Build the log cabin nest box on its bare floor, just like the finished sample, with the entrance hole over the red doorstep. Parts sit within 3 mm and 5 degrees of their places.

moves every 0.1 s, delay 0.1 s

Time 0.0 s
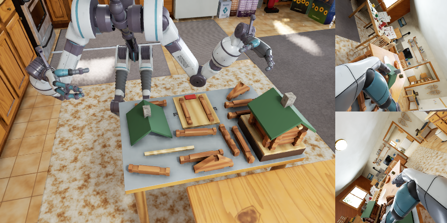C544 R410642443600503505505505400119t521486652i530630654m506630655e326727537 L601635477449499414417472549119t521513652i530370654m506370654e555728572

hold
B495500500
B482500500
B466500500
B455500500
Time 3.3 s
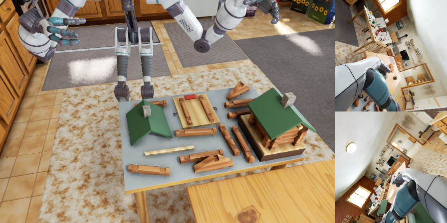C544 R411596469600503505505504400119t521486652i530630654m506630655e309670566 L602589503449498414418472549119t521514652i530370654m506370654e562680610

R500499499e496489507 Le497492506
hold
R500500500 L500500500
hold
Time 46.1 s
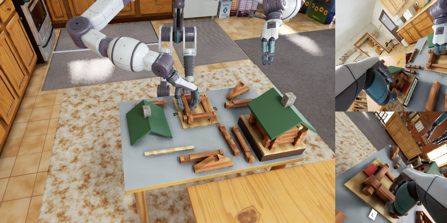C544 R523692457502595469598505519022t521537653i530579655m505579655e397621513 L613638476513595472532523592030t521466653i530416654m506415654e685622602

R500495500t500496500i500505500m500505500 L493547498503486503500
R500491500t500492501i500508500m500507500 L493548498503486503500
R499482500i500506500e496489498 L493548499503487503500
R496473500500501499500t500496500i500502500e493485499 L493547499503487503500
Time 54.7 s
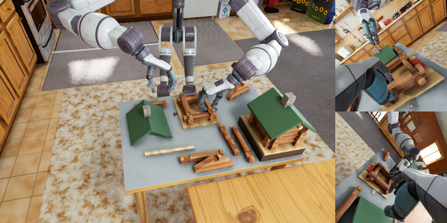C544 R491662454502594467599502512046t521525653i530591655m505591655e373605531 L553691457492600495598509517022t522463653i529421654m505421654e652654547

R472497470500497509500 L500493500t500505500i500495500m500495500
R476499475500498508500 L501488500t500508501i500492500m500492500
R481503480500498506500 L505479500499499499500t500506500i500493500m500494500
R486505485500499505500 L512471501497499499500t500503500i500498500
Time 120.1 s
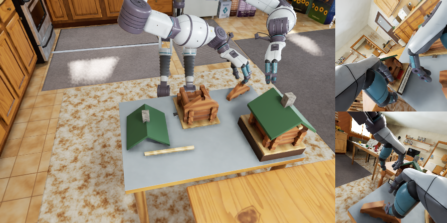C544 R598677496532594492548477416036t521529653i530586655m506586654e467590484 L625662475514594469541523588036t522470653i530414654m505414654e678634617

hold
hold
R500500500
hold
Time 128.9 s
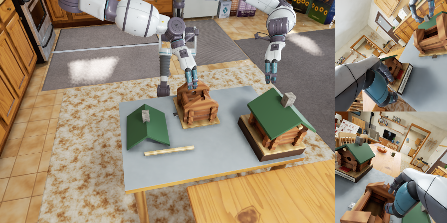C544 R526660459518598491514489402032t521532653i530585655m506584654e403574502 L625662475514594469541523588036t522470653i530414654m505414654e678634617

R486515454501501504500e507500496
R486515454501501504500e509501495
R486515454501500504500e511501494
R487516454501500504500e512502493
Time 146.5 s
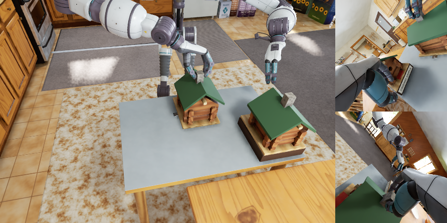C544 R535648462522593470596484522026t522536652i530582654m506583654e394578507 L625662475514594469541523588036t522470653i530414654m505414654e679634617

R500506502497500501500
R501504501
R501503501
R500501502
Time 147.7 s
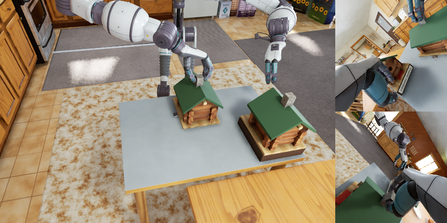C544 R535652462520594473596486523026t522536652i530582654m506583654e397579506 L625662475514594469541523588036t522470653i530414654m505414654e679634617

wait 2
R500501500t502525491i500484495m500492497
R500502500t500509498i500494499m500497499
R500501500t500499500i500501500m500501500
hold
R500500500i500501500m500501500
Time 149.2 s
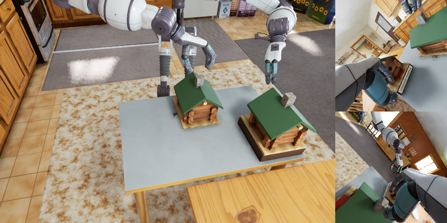C544 R533637466520594474596486523062t522518653i530601654m506600654e394573508 L626662475514594469541523588036t522470653i530414654m505414654e679634617

R480473536i500504500m500504500e475484523
R482478533i500500499e477487522
R485482528e482490519
R488485523
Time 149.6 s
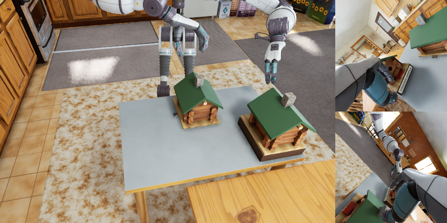C544 R525625481520594473596486522075t521510653i530606654m506606654e384565518 L625662475514594469541523588036t522470653i530414654m505414654e678634617

R491488518
R493493512
R496495508
R498498504
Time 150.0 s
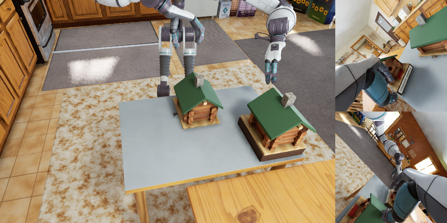C544 R522621488520594473596486523075t521510653i530605654m506606654e378563523 L625662475514594469541523588036t522470653i530414654m505414654e678634617

hold
hold
hold
hold
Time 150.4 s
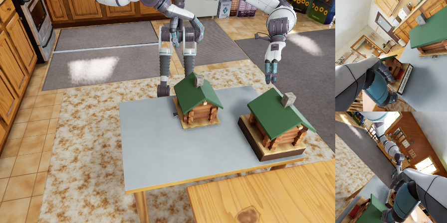C544 R521620488520594474596486523075t521510653i530605654m506606654e378563524 L625662475514594469541523588036t522470653i530414654m505414654e678634617

hold
hold
hold
hold
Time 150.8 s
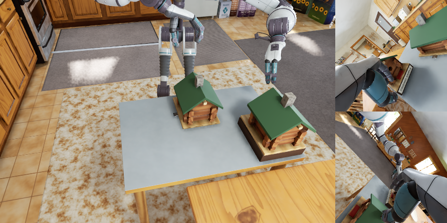C544 R521620488520594474596486523075t521510653i530605654m506606654e378563524 L625662475514594469541523588036t522470653i530414654m505414654e678634617

hold
hold
hold
hold
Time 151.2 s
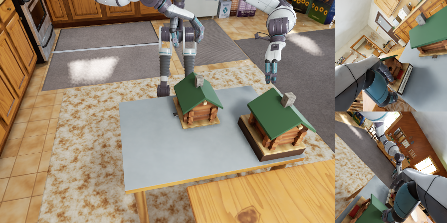C544 R521620488520594474596486523075t521510653i530605654m506606654e378563524 L625662475514594469541523588036t522470653i530414654m505414654e678634617

done
